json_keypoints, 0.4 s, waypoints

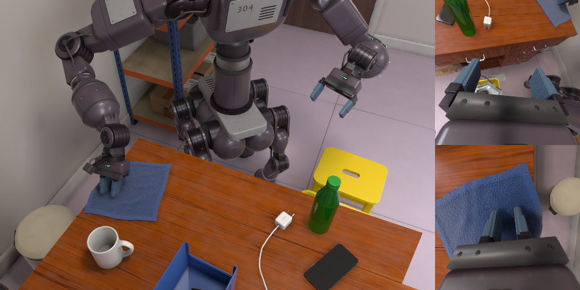R 477 -605 783, 42 -34 -84, -64 -77 -1, 26. L 558 87 980, 31 -75 -58, -92 -40 3, 94. Camera 1264 -556 1760, -63 25 -73, 37 93 0
{"right": {"points": [426.0, -563.8, 883.6, 491.4, -587.0, 782.9, 461.7, -622.8, 782.7]}, "left": {"points": [520.9, 177.5, 1049.5, 505.7, 64.3, 981.7, 610.2, 109.6, 978.4]}}

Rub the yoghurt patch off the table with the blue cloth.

{"right": {"points": [440.1, -521.1, 880.3, 505.8, -544.5, 779.9, 476.3, -580.4, 779.7]}, "left": {"points": [521.5, 177.2, 1049.4, 506.3, 64.0, 981.5, 610.8, 109.4, 978.2]}}
